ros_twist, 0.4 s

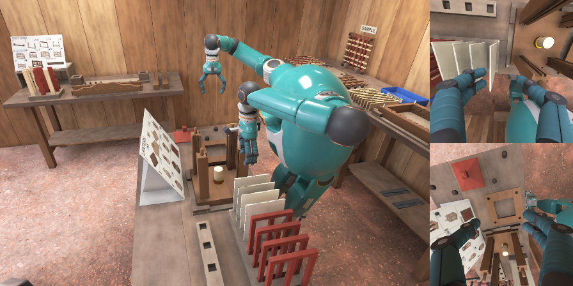R 356 -280 292, 0 1 -100, -99 15 0, 73, tips 0 -46 146, 12 45 146, -12 45 146. L 342 247 241, -2 -1 -100, 2 -100 1, 51, tips 0 35 145, 12 -34 146, -12 -34 146. Base. Camera 599 964 766, -17 -83 -53, -98 20 -1

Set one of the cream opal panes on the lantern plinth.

right_twist: {linear: {x: 0.000, y: 0.000, z: 0.000}, angular: {x: 0.00, y: 0.00, z: 0.00}}
right_gripper: {position: 0.074}
right_thumb: {thumb_x: 0.000, thumb_y: 0.000, thumb_z: 0.000}
right_index: {index_x: 0.000, index_y: 0.000, index_z: 0.000}
right_middle: {middle_x: 0.000, middle_y: 0.000, middle_z: 0.000}
left_twist: {linear: {x: 0.002, y: 0.047, z: -0.109}, angular: {x: 0.01, y: -0.02, z: -0.02}}
left_gripper: {position: 0.051}
left_thumb: {thumb_x: 0.000, thumb_y: 0.000, thumb_z: 0.000}
left_index: {index_x: 0.000, index_y: 0.000, index_z: 0.000}
left_middle: {middle_x: 0.000, middle_y: 0.000, middle_z: 0.000}
cmd_vel: {linear: {x: 0.000, y: 0.000}, angular: {z: 0.000}}
